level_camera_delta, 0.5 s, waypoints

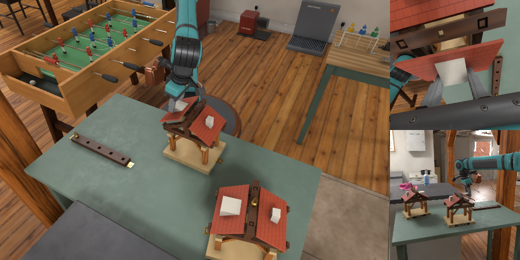R -70 611 726, -19 97 11, -47 0 -88, 43. Camera 825, 0 71 70, 100 0 0

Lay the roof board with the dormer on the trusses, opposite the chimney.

R503510498500500500490
